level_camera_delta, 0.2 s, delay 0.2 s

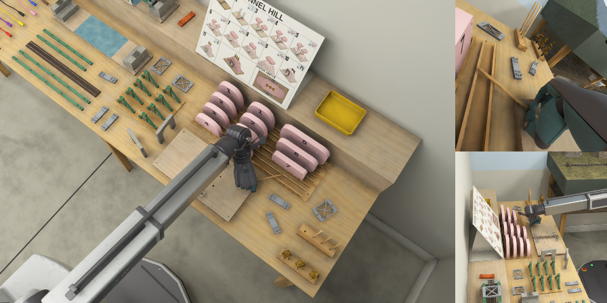R 80 1390 408, -1 100 0, 26 0 -97, 0, tips 17 39 103, 20 54 102, 7 32 74, -8 28 67, -17 31 58. Base. Camera 1386, 0 93 36, 100 0 0

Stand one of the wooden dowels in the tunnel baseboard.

R500498500500500500501t500504498i501497498m500501497r500500496l500500500 B500500500
